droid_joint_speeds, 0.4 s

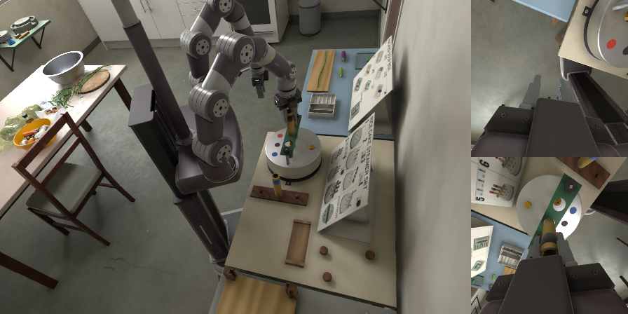R joints -37 15 29 96 0 39 115, 362 39 278, 0 0 -100, -98 -22 0, 31. L joints 27 6 36 122 1 17 -46, 291 306 228, 0 -1 -100, -32 -95 1, 36. Torso joints 824. Base. Camera 182 -858 1116, -6 67 -74, 97 -14 -21

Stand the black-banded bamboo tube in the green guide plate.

[0.00, 0.18, 0.13, -0.04, 0.00, -0.27, 0.00, 0.78, 0.00, 0.00, 0.00, 0.00, 0.00, 0.00, 0.00, 0.62, 0.000, 0.000, 0.000, 0.000]
